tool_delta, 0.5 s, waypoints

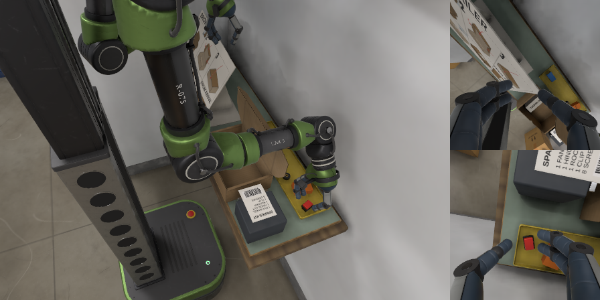R 268 779 451, -10 99 -10, -59 2 81, 38, tips 0 -28 146, 12 27 147, -12 27 147. L 13 530 904, 13 99 5, 91 -10 -41, 39, tips 0 28 145, 12 -28 146, -12 -28 146. Base. Camera 885, 2 77 63, 100 -2 0

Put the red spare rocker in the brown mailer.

R473511506509503490501t500500500i500500500m500500500 L500499500500500500501i500499500m500500500 B500500500
